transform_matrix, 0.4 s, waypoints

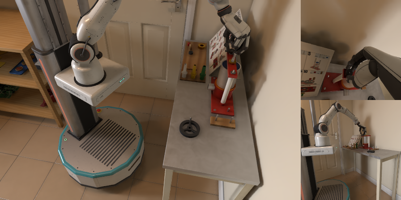R 642 475 992, 0 1 -100, 100 -1 0, 19, tips 16 43 176, 35 82 178, 8 84 178, -14 60 80, -31 60 73. Base. Camera 840 -543 1594, -40 57 -71, 82 57 -1
matrix: 0.015 1.000 -0.002 0.642 1.000 -0.015 0.014 0.475 0.014 -0.002 -1.000 0.992; gripper: 0.019; thumb: 0.016 0.043 0.176; index: 0.035 0.082 0.178; middle: 0.008 0.084 0.178; ring: -0.014 0.060 0.080; little: -0.031 0.060 0.073
base: 0.000 0.000 0.000

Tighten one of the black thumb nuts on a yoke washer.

matrix: 0.126 0.992 0.001 0.642 0.992 -0.126 -0.001 0.473 -0.001 0.001 -1.000 0.993; gripper: 0.004; thumb: 0.030 0.074 0.165; index: 0.031 0.067 0.172; middle: 0.008 0.067 0.170; ring: -0.014 0.060 0.079; little: -0.031 0.060 0.072
